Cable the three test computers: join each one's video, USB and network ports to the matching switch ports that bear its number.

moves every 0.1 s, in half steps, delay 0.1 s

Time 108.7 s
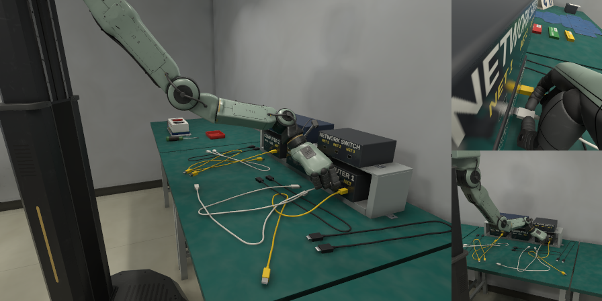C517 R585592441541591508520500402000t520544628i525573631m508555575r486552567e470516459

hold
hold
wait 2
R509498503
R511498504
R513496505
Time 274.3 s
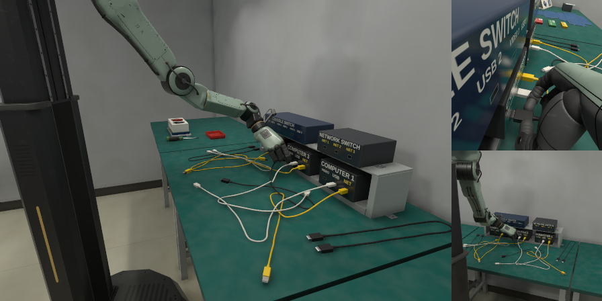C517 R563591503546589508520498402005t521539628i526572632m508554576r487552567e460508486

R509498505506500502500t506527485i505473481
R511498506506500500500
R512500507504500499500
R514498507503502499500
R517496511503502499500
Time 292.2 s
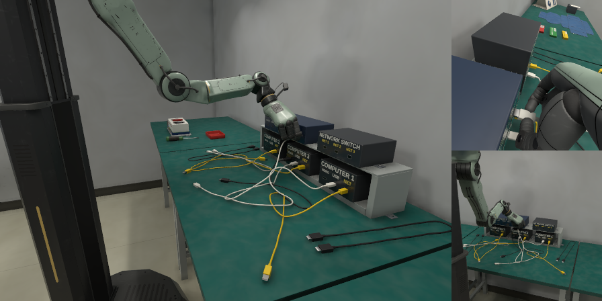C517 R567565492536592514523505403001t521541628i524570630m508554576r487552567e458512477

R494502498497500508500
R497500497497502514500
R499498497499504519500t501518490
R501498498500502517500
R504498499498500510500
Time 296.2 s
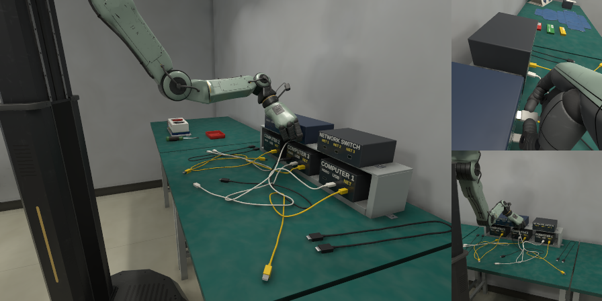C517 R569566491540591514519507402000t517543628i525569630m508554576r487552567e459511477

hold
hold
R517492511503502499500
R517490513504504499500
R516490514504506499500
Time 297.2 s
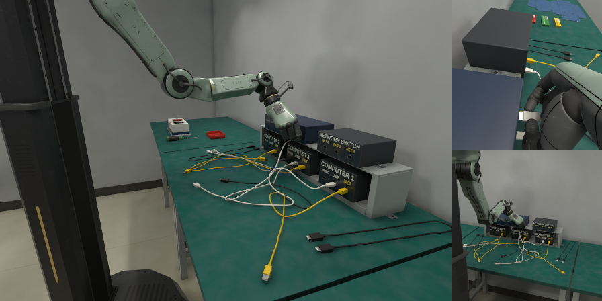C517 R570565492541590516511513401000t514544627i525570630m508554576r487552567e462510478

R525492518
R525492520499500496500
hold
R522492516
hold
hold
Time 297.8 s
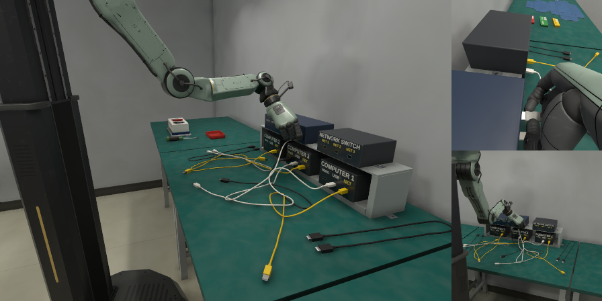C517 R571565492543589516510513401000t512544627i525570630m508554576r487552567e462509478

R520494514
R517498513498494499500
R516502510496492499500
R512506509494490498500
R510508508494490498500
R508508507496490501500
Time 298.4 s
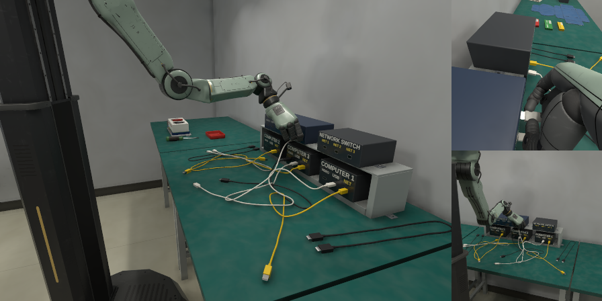C517 R571566492543589516515510402000t513544627i525569630m508554576r487552567e460510477

R506508507496492501500
R504506506496494501500
R504506506
hold
hold
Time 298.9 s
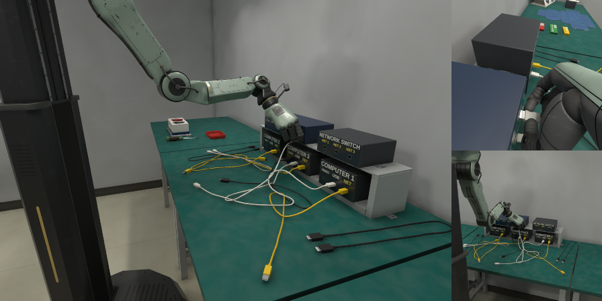C517 R570566492542589516520508402000t515543627i525569630m508554576r487552567e458512477

R484502496499496502500
R458502487499490504500t509521488i503479487
R432508475498482506500t509519490i503481489
R416510467497474508500t508516491i502483491
R411520463497468508500t508515492i502484491
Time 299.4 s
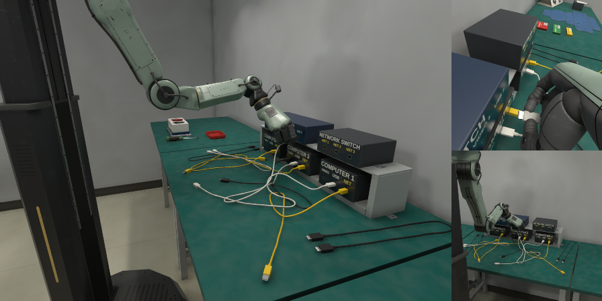C517 R560567489538591519530507405000t515543628i525569630m508554576r487552567e449517472

R419534464497464503500i502485491
R428546465497462503500t507514493i501486492
R431548466497462503500i497487493
R431548466497462501500i494490494
R430546466497462501500
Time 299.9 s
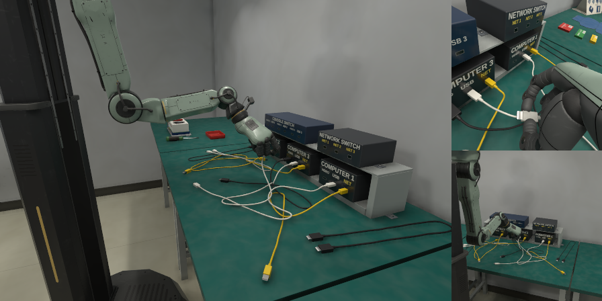C517 R538578479526593527561506421000t516542628i527568630m508554576r487552567e422526458

R430546466497462501500i502487493
R433548469497464501500
R452552485497470501500
R477550504498478499500
R496542518498488499500
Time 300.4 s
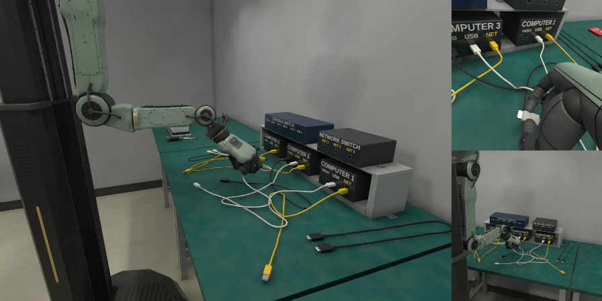C517 R521591473515594532583505445001t517542628i525569631m508554576r487552567e401526453

R507530522
R509516516t505514493
hold
R500500500
hold
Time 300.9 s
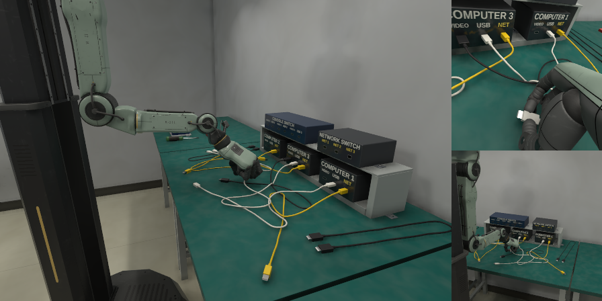C517 R522597476514594532585505448001t517542628i525569631m508554576r487552567e403526453

hold
R502508501497500501500
R501518503495500502500t504514493
R501520504494500504500
R501520504494500504500
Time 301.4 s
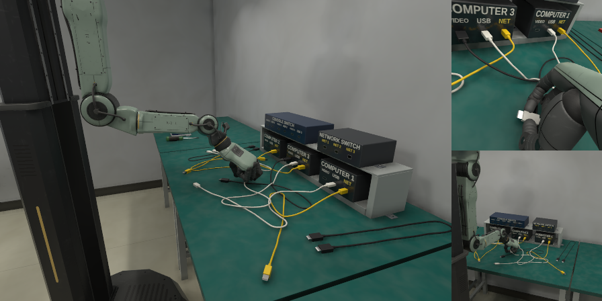C517 R522600477513595529585505448000t517542628i525569631m508554576r487552567e404527453

R501514503
R500508500
hold
hold
R500502500t503512495i501488494
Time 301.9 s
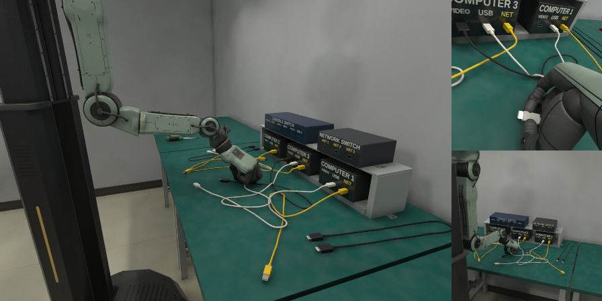C517 R522602477511595528585505448000t516542627i525569631m508554576r487552567e406527453

R500504500t501505498i500495498
Rt501500500i501500500
R499504497500498500500t501500500i501500500
R498504495503490499500t501499500i501501500
R499504491506480496500
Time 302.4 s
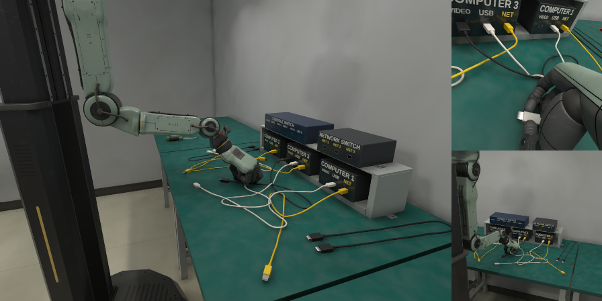C517 R522602477511595528586505449003t516540628i525570631m508554576r487552567e406527453

R498504489508476495500t500498500i500502500
R498506489508478495500t501494501i499507499m500499503r500499502
R498508493504486495500t504493501i499508499m500499507r500497507
R499508497t505494502i498507500m500498509r500497508
R498508499t505495502i498505500m500500507r500498508
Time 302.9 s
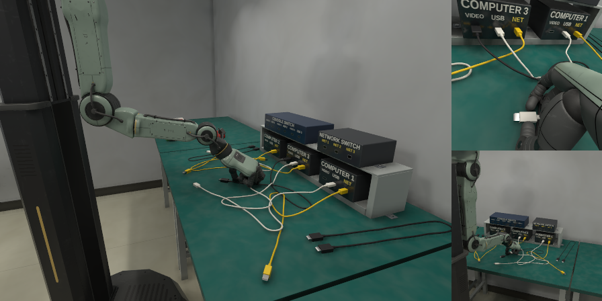C517 R522603475510593534594503465010t519535627i525577629m508552581r487549572e404527454

Rt502500502i498501501m500500507r500499506
Rt501503500i500496500m500501503r500500503
Rt501509497i501491497m500500498r500501498
Rt501514495i502486495r500500496
Rt500510497i501491497m500500496r500500496
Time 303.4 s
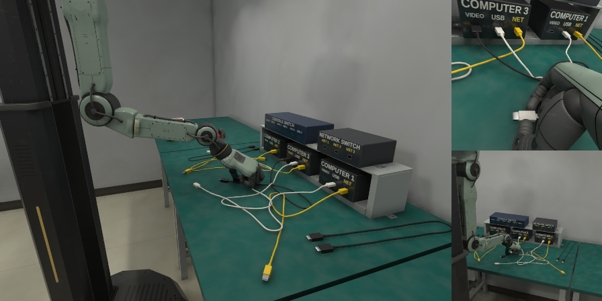C517 R522603475510593534594503465005t523539626i524573628m508552586r487549577e404527454

Rt499504500i500496500m500500496r500500497
R499504502501496503500t499500500i500500501m500500496r500500497
R500504500501484503500t499499500i500500501m500500496r500501497
R503504499500474500500t500499501m500500497r500501497
R504502499500468500500t500500501i500500502m500501499r500502499
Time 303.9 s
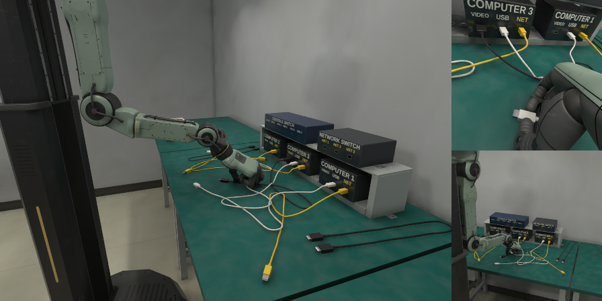C517 R522603475507593535596503472004t523539627i524572628m508552580r487549571e405527454

R504502499499464502500m500500502r500500501
R505504498500464500500m500500503r500500503
R505504498500464500500m500500504r500499504
R503504499500466500500m500500504
R503506499502470501500r500499503
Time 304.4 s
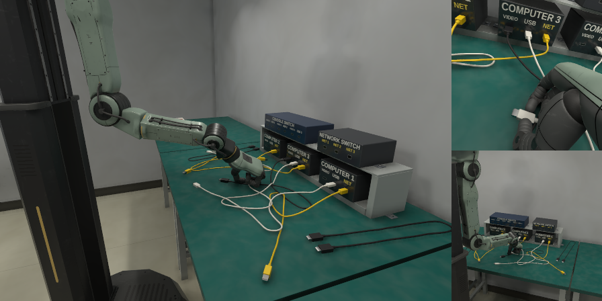C517 R523603474496594535600503505004t524539628i525571629m508552583r487549574e412527454

R503506499501478503500m500500502
R502506501499488502500m500500502r500500502
R500508500500494500500
hold
hold
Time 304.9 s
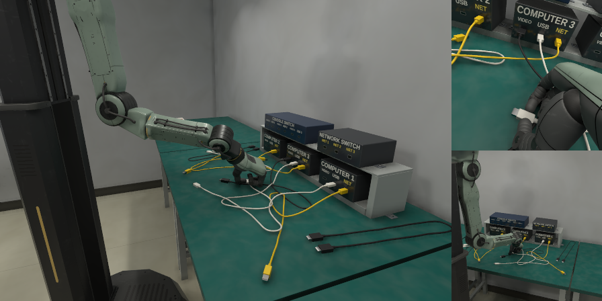C517 R523603474491593535598503519004t524539628i525571629m508552587r487549577e417526453

R500504500
R500502500t498500500i499502501m500500501r500500501
Rt498497501i499505501m500500502r500500502
Rt499496501i499507501m500500502
R501502496500496500500t499496501i499507501m500500502r500500502
R503502492500494500500t499496501i499506502
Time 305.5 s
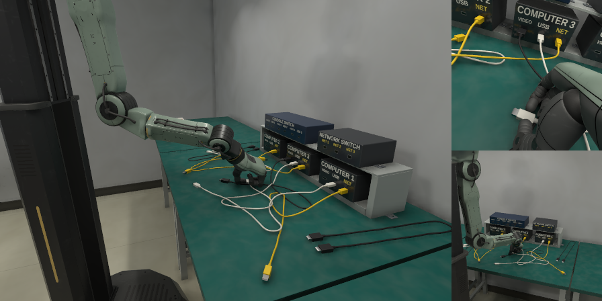C517 R523603474491593534598503519007t523537628i524574629m508552589r487549579e417526453

R502506494
R501508498499498502500t499497500i499504501
hold
Ri499504502
Ri499503502
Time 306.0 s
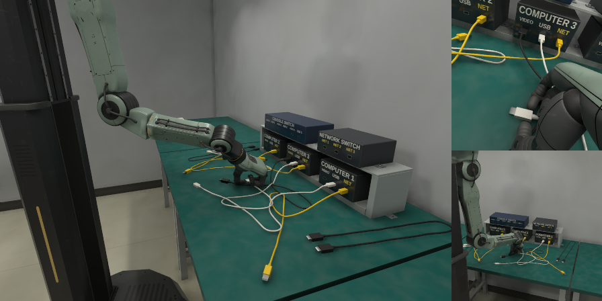C517 R523603473489594534597503522012t523533628i524578629m508552590r487549580e419526453

Rt500503499i500498500m500500498r500500498
Rt500508498i501494499m500500496r500500496
Rt501517494i502486494
Rt502524489i504479489m500500496r500500496
Rt503522489i504481490m500500496r500500497
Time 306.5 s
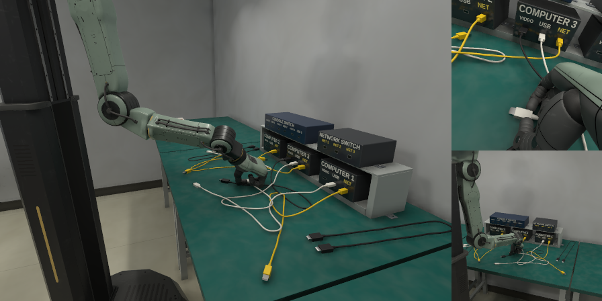C517 R523603473489594534597503522002t523541626i525571627m508552586r487549576e419526453

R500504500m500500496r500500497
Rt503521489i504481490m500500496r500501497
Rt502522489i504479490m500500496r500501497
Rt502522488m500500496r500501497
Rt502523487i504478488m500501497r500501497
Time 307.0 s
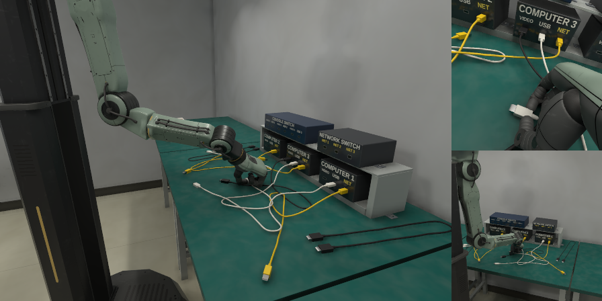C517 R523603473489594534597503522000t523543627i525571628m508552579r487550571e419526453

hold
Rt503524487m500501498r500501498
hold
hold
R501484498t502522488i503479489
R503458497502504501500t502520489i503480490
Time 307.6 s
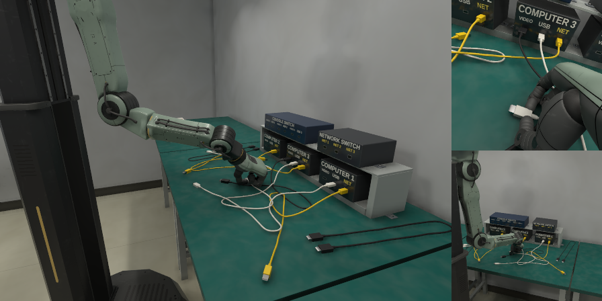C517 R523603473489594534597503522000t523543627i526571628m508554575r487551568e419526453

R516438502503520499500t502517491i502483491m500501499r500501499
R524432509500536500500t502513494i502487494m500501498r500501498
R527440514500542500500t501509496i499490496
R529452515501544498500t503511494i497489494
R531460515503542499500t503513493i502487493m500500501r500500501
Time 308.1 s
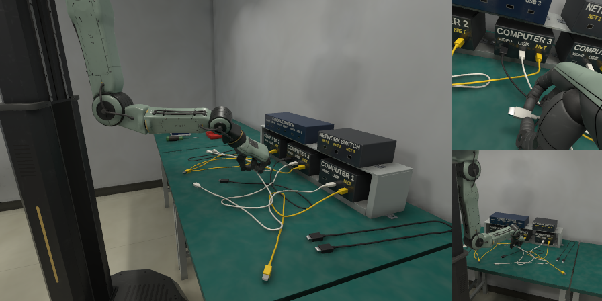C517 R528588474497593536600503499001t521542628i525571630m508555574r487552566e414527454

R528464517503542499500t503515492i503485491
R528466517501542498500t502517491i502484490m500500502
R526468516501542498500i501483490
R528466517501542498500
R530466517501544498500
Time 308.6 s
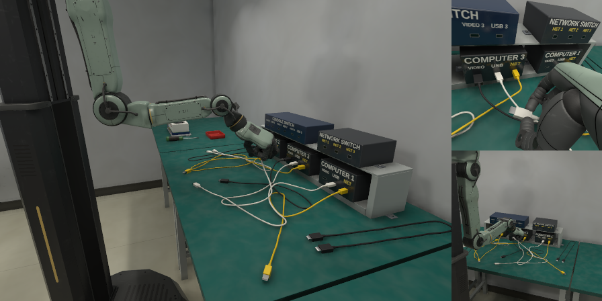C517 R536578478513593535591502459001t521542628i524571630m508555575r487552567e414527455

R534466519501548498500
R534468519501550498500
R534468519500550500500
R535470519500550500500
R537472520498552499500
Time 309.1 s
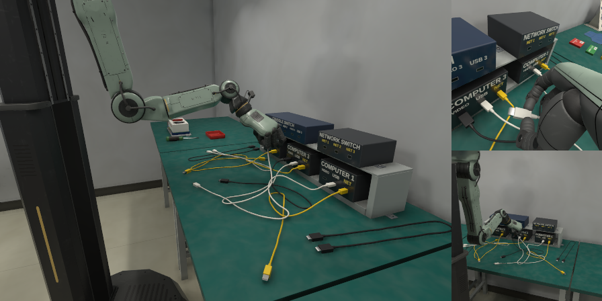C517 R546568483529592525564501423001t521542628i527571630m508555576r487552567e426525460

R541480521498546499500
R545492523500536500500
R544502520500524500500
R538508514
R524508509
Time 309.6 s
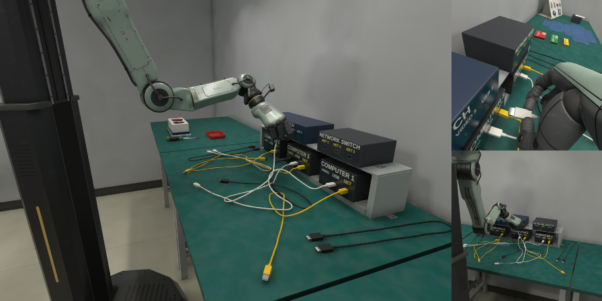C517 R558565488538592512530500405001t521542628i527571630m508555576r487552567e446519472

hold
R500500500t502515492i500485492
Rt502511494i499489494m500500499
Rt501507497i499493497r500500499
hold
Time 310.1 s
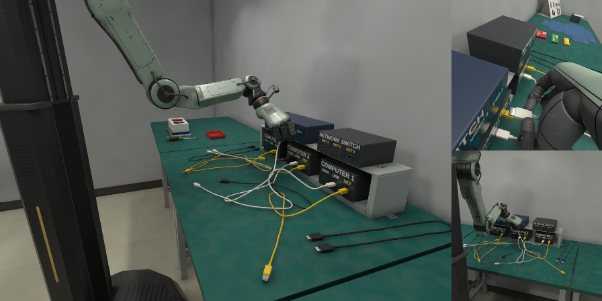C517 R561566489537592512530500405001t520542628i525571630m508555575r487552567e449517473

Ri501492496r499500500
R500500500m500500501r500500501
hold
hold
hold
R506498502502508505500
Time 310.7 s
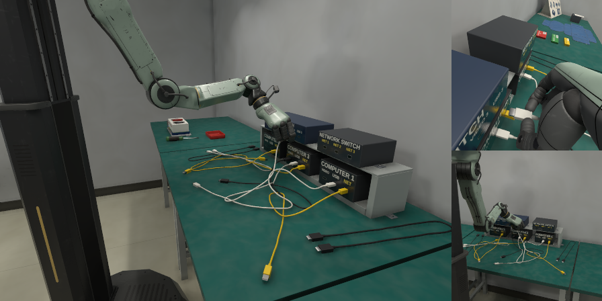C517 R561566489537592512530500405002t520542628i524571630m508555576r487552567e449517473

R511498504505514508500
R515496506505516510500t501508496i502491495
R516498504505516510500t501507497i502492496
R512496502505512508500t501508496i502491495
R508496503504508506500t501507497i501492496
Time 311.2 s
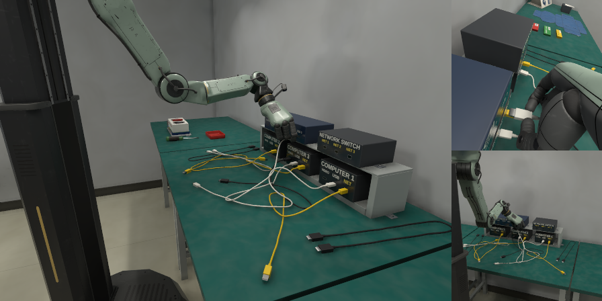C517 R564565490532594511519505402002t520541628i525571630m508555576r487552567e457512477

R508496503
R508500503502502501500
R509500503
R509500503
R508500503501500492500
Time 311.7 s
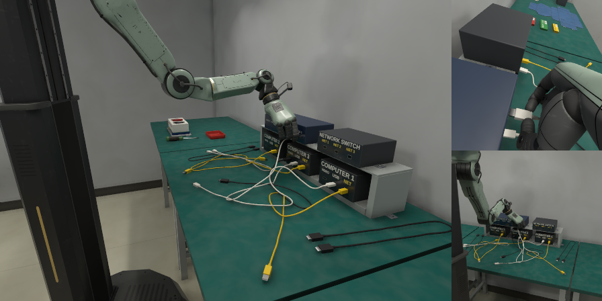C517 R566565491531594512514508401002t520541628i524571630m508555576r487552567e462509478

R508500503502502484500t501509496i502490495
Rt502511495i502488494
R505498504499500496500t503513494i503487493
Rt503514493i503485491
Rt504516492i503484490
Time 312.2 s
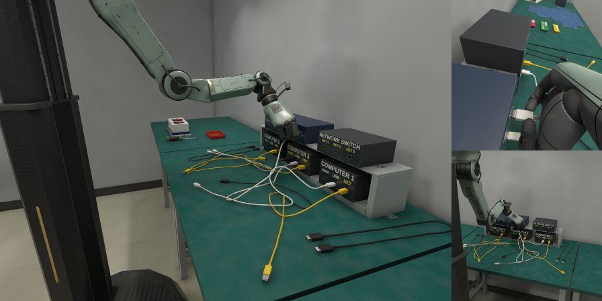C517 R567565491537592513514508401002t518542628i524571630m508555576r487552567e460511477

R503498503500498500500t504517492i503483490
R503498503504494501500
R504498506506492500500i499484491
R504496506504490499500
R504496506503490499500
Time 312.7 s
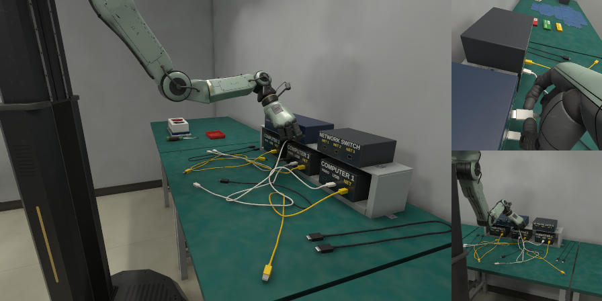C517 R567565491537592516517510402000t517543627i527571630m508555576r487552567e459512476

R504498506496492499500t506515492i504483490
R506498507491494497500
hold
R507498509501498498500
hold
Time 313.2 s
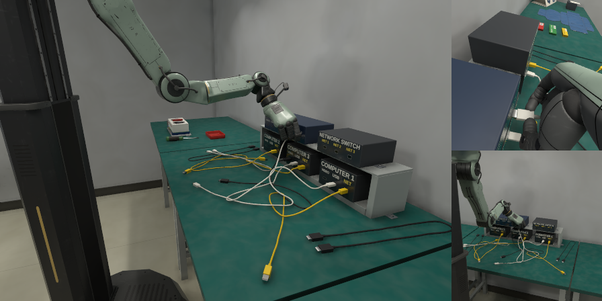C517 R567565491537592515522507403000t517543627i524571630m508555576r487552567e457512476

hold
R504500506500502500500
R502500505500508500500
R502500507500516500500
R501498509500520500500
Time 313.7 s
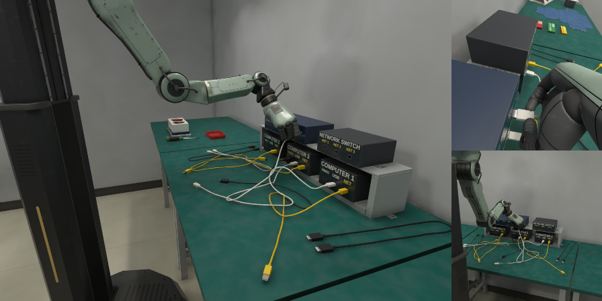C517 R567565491538591515519509402001t517543627i524571629m508555576r487552567e458512476

R502498511501522498500
R503500510502520494500
R505498508506512496500
R508498507507504498500
R508498507498500499500
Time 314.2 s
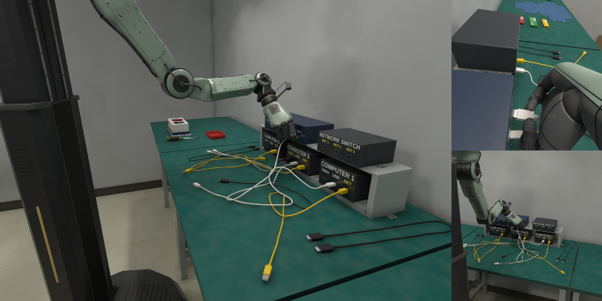C517 R567565492542590510502511401001t517543627i524571629m508555576r487552567e461509479

R508496507491500501500
hold
R510496508501498498500
R510496508503498499500
hold
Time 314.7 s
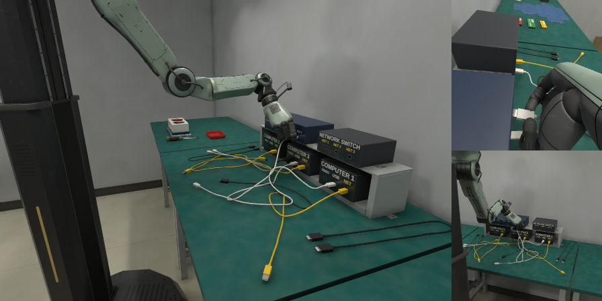C517 R567565492542590508501509400001t517543627i524571630m508555576r487552567e462508480

hold
Rt506519490i504480488
R512496509503498499500t507522487i505477485
R514496509504498499500t507523487i505476485
R516494510505498498500
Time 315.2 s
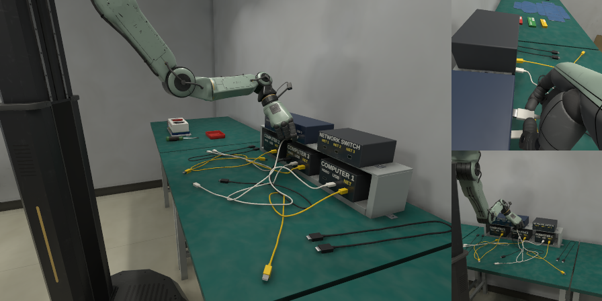C517 R567565492542590510501510401000t517543627i525571630m508555576r487552567e462509480

R517494511501496496500
R521496512499496496500
R520494514t510523486
R522492515501498496500
R524494515
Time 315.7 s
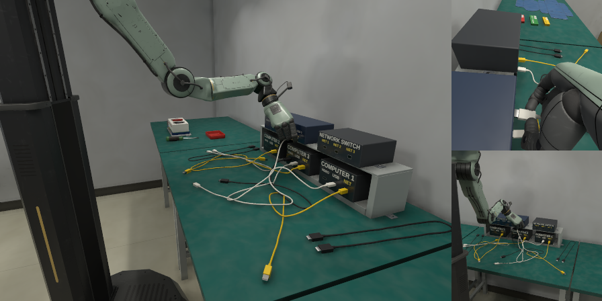C517 R568565492543589512502512401000t515544626i524571630m508555576r487552567e462509479

R522496515
R522494515499498497500
hold
R524494515
hold
